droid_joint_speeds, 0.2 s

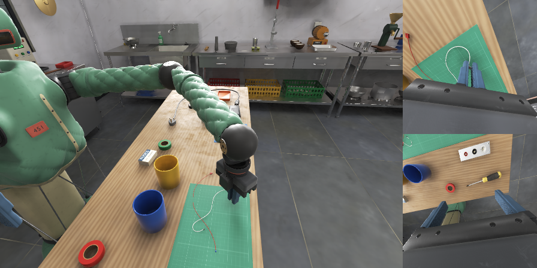R joints -5 121 19 112 122 -89 28, 598 -503 285, 0 0 -100, 0 -100 0, 110. L joints 97 4 -97 64 99 -87 106, 902 -173 31, 0 0 -100, 72 -69 0, 8. Torso joints 507. Camera 884 -542 515, -15 81 -57, 99 16 -3

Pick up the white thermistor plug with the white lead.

[0.00, 0.00, 0.00, 0.01, 0.00, 0.00, 0.00, 0.00, 0.19, 0.00, 0.07, 0.09, 0.13, -0.14, 0.09, 1.00, 0.003]
